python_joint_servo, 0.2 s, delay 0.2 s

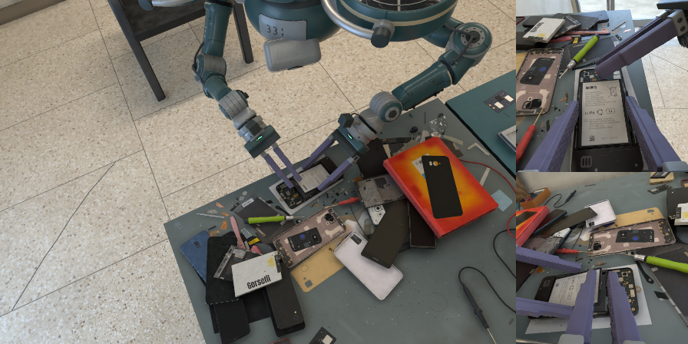R joints 45 4 -44 85 -131 54 6, 450 125 804, 43 77 -48, 74 -60 -31, 14. L joints 66 76 -88 120 -126 19 24, 413 166 783, 66 -53 -53, -63 -78 0, 59. Torso joints 378. Camera 890 311 1665, -43 -27 -86, -35 93 -12
right.servo_j([0.784, 0.074, -0.768, 1.487, -2.288, 0.941, 0.111])
right.gripper.move(0.014)
left.servo_j([1.161, 1.323, -1.528, 2.102, -2.202, 0.324, 0.414])
left.gripper.move(0.059)
torso.move(0.378)

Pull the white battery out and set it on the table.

right.servo_j([0.818, 0.195, -0.749, 1.717, -2.282, 1.172, 0.241])
right.gripper.move(0.022)
left.servo_j([1.210, 1.322, -1.537, 2.108, -2.119, 0.374, 0.361])
left.gripper.move(0.046)
